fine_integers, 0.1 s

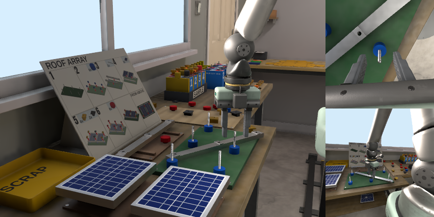R 163 -311 892, 0 0 -100, -42 91 0, 46. Base. Camera 1061 -124 1197, -88 -39 -26, -41 91 -1
16319,-31085,89166,6765,-30651,-52,4617,0,0,0

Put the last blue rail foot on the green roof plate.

16322,-31083,89150,6769,-30643,-61,4617,-375,-1,0
